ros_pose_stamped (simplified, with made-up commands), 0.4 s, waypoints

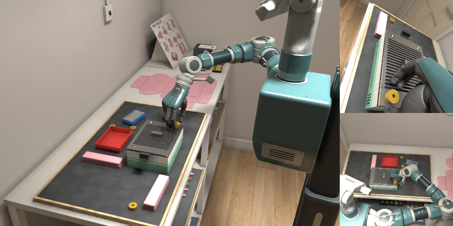R 429 -149 115, -1 -1 -100, 22 98 -1, 40, tips 15 18 125, 24 74 126, 6 74 125, -10 41 61, -22 40 55. Base. Camera 20 855 743, 35 -81 -48, -91 -41 2
pose: {position: {x: 0.4288, y: -0.1487, z: 0.1154}, orientation: {x: -0.109, y: -0.994, z: 0.005, w: 0.007}}
gripper: {position: 0.0404}
thumb: {thumb_x: 0.0148, thumb_y: 0.0183, thumb_z: 0.1245}
index: {index_x: 0.0243, index_y: 0.0738, index_z: 0.1255}
middle: {middle_x: 0.0060, middle_y: 0.0736, middle_z: 0.1253}
ring: {ring_x: -0.0098, ring_y: 0.0411, ring_z: 0.0606}
little: {little_x: -0.0219, little_y: 0.0401, little_z: 0.0550}
base: {forward: 0.0000, left: 0.0000, turn_left: 0.000}

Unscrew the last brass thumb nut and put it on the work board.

pose: {position: {x: 0.4315, y: -0.1495, z: 0.1166}, orientation: {x: -0.420, y: -0.907, z: 0.005, w: 0.001}}
gripper: {position: 0.0403}
thumb: {thumb_x: 0.0152, thumb_y: 0.0192, thumb_z: 0.1246}
index: {index_x: 0.0233, index_y: 0.0741, index_z: 0.1255}
middle: {middle_x: 0.0060, middle_y: 0.0740, middle_z: 0.1253}
ring: {ring_x: -0.0098, ring_y: 0.0401, ring_z: 0.0656}
little: {little_x: -0.0209, little_y: 0.0391, little_z: 0.0590}
